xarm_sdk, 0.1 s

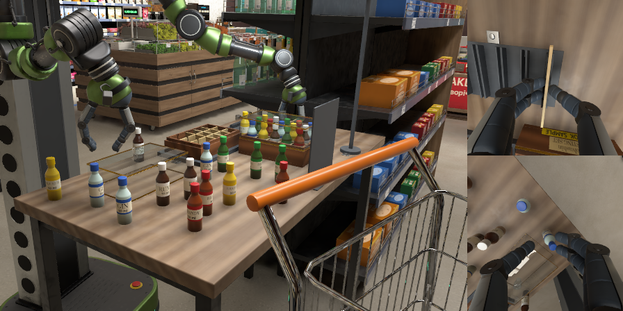R 422 -322 1004, -12 -10 -99, -76 -63 16, 32, tips 0 -25 146, 12 24 147, -12 24 147. L 635 470 890, -11 8 -99, 98 -18 -12, 5, tips 0 13 145, 12 -8 147, -12 -11 146. Base. Camera 1004 -1033 1283, -35 88 -32, 93 37 3
right.set_servo_cartesian([422.4, -322.0, 1004.2, 171.0, -0.3, -50.3])
right.set_gripper_position(215)
right.move_thumb(0.0, -25.1, 145.8)
right.move_index(11.5, 23.9, 146.6)
right.move_middle(-11.5, 23.9, 146.6)
left.set_servo_cartesian([634.6, 470.0, 890.2, -173.2, -3.3, 79.2])
left.set_gripper_position(35)
left.move_thumb(0.0, 13.1, 145.4)
left.move_index(11.5, -7.8, 146.6)
left.move_middle(-11.5, -10.6, 146.4)
base.move(0.0, 0.0, 0.0)

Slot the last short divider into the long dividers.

right.set_servo_cartesian([422.2, -322.0, 1004.3, 171.0, -0.3, -50.3])
right.set_gripper_position(219)
right.move_thumb(0.0, -25.3, 145.8)
right.move_index(11.5, 24.5, 146.5)
right.move_middle(-11.5, 24.5, 146.5)
left.set_servo_cartesian([633.8, 470.1, 896.0, -173.2, -3.3, 79.2])
left.set_gripper_position(2)
left.move_thumb(0.0, 8.6, 145.3)
left.move_index(11.5, -4.7, 146.6)
left.move_middle(-11.5, -6.6, 146.3)
base.move(0.0, 0.1, 0.0)
